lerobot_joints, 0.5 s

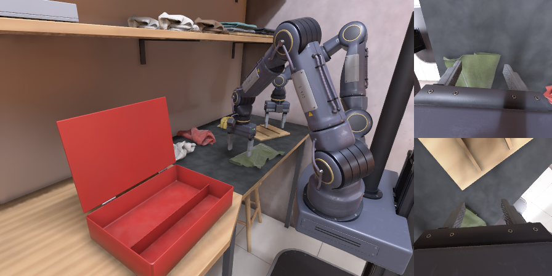R joints -13 13 -18 114 -20 54 63, 386 -267 98, 0 0 -100, -83 -56 0, 71. L joints -36 37 -12 102 -14 51 119, 425 39 64, 0 0 -100, 99 -12 0, 82. Torso joints 441. Base. Camera 57 845 471, 51 -77 -38, -83 -56 2
{"right_j1.pos": -12.8, "right_j2.pos": 13.3, "right_j3.pos": -17.9, "right_j4.pos": 113.7, "right_j5.pos": -20.0, "right_j6.pos": 53.7, "right_j7.pos": 63.1, "right_grip.pos": 64, "left_j1.pos": -35.7, "left_j2.pos": 37.3, "left_j3.pos": -11.8, "left_j4.pos": 102.3, "left_j5.pos": -14.0, "left_j6.pos": 50.6, "left_j7.pos": 118.8, "left_grip.pos": 74, "t1.pos": 440.7, "forward.pos": 0.0, "left.pos": 0.0, "turn_left.pos": 0.0}

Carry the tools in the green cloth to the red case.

{"right_j1.pos": -19.5, "right_j2.pos": 17.8, "right_j3.pos": -19.7, "right_j4.pos": 115.3, "right_j5.pos": -18.7, "right_j6.pos": 49.6, "right_j7.pos": 90.7, "right_grip.pos": 71, "left_j1.pos": -35.8, "left_j2.pos": 37.4, "left_j3.pos": -11.9, "left_j4.pos": 102.2, "left_j5.pos": -13.9, "left_j6.pos": 50.6, "left_j7.pos": 119.2, "left_grip.pos": 74, "t1.pos": 440.7, "forward.pos": 0.0, "left.pos": -0.2, "turn_left.pos": 0.0}
